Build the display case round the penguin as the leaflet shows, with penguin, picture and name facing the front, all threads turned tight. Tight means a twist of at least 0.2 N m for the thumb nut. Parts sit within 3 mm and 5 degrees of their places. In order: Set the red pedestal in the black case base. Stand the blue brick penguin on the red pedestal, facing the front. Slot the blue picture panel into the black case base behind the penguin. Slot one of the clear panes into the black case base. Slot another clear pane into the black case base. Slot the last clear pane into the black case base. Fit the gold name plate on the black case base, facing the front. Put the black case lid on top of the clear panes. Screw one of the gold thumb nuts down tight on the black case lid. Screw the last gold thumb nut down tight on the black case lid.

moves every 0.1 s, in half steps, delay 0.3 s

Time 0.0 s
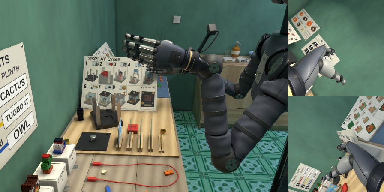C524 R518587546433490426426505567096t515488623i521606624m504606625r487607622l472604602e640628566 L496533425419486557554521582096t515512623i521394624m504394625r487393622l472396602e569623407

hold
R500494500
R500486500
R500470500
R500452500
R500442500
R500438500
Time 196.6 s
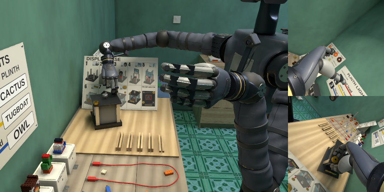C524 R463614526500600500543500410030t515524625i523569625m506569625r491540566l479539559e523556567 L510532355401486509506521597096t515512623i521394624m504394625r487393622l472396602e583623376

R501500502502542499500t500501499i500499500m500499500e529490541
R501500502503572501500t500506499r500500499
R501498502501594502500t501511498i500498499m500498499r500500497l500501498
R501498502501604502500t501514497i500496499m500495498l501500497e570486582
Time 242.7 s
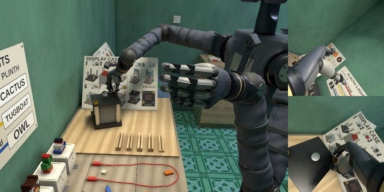C524 R463614526500600500427500569032t515523624i524569626m507570625r490540566l479539559e528547573 L511532355401486509506522597096t515512623i521394624m504394625r487393622l472396602e584622376

hold
hold
R500502500502502499500t500505500i500494500m500496500
R500502500502504499500t500512500m500488500
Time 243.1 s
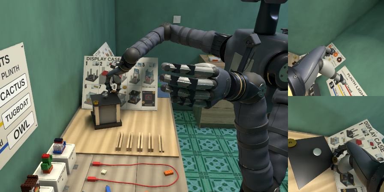C524 R463614526499600500420500560032t515523624i524569626m507570625r490540566l479539559e530547575 L511532355401486509506521597096t515512623i521394624m504394625r487393622l472396602e584622376

Ri500493500
R500500500500504500500t501500500i500493500m500494500
Rt501506498i499496499m499497498
R500502500499502498500t502517494i498493497m499493496r500500498l500500498
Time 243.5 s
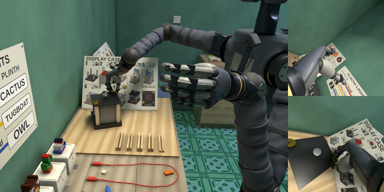C524 R463615526500600501421500562020t514529625i524564626m507563626r490540566l479539559e529547574 L511532355401486509506521597096t515512623i521394624m504394625r487393622l472396602e583622376

R499502498499502498500t503525491i498491496m499490495r500500497
R500500500500506500500t502520493i499492497m500492496l501500497
R500500500501516502500t502519494r500500497
R500500500500528500500r500500497l501501498
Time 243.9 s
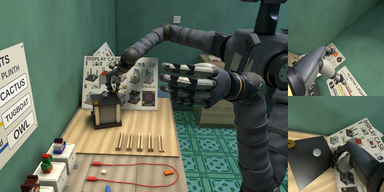C524 R463615526501600500423500563018t514529624i524562625m506562625r490540564l478539558e529547574 L511532355401486509506521597096t515512623i521394624m504394625r487393622l472396602e583622376

R500500500500534500500m499491496l500500498e482494476
R500500500500536500500m499490496r500500497l500500498
R501498502500536500500t505519494m499489496l500500498
R501498502500534500500t507522493i498492497m499487495r499501497l500501498
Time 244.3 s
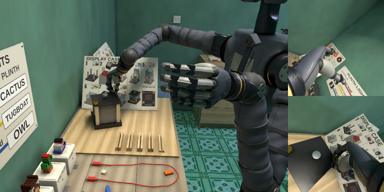C524 R463615526500600500435500576017t513530624i524561625m507564625r491540561l479540555e526547570 L511532355401486509506521597096t515512623i521394624m504394625r487393622l472396602e583623376

R501500502500534500500t508524492i498491497m499486494l500501498
R503500501500536500500t508525491m499485493l500501498
R503498501500536500500r500501499
R503498501502536499500t509524491l500501499
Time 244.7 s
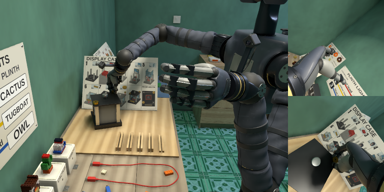C524 R463615526500600500456500590016t511531624i524560625m507564626r490541558l479541553e522548565 L510532355401486509506521597096t515512623i521394624m504394625r487393622l472396602e583623375

R503498501502536499500
R503498501500536500500t512524491i497491497m498484493r500501499e487502475
R503498501500536500500
R502500504500534500500
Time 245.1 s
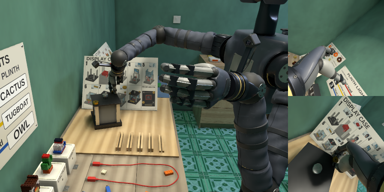C524 R463615526500600501481499598015t509532623i525559625m507564625r490542557l478542551e519549560 L510533355401486509506521597096t515512623i521394624m504394625r487393622l472396602e583623375

R501498502500522500500t514524491
R503498501
Rt516524491
hold
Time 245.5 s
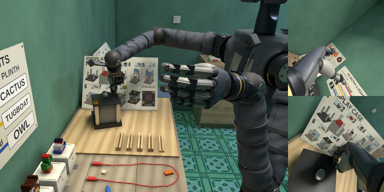C524 R463615526500600501502499600014t509532623i524559625m505564625r490542556l478542551e517550556 L510533355401486509506521597096t515512623i521394624m504394625r487393622l472396602e583623376

hold
Rt514522492m500486494
Rt506510498i499496499m500493498
Rt500499500i500501500m500501500
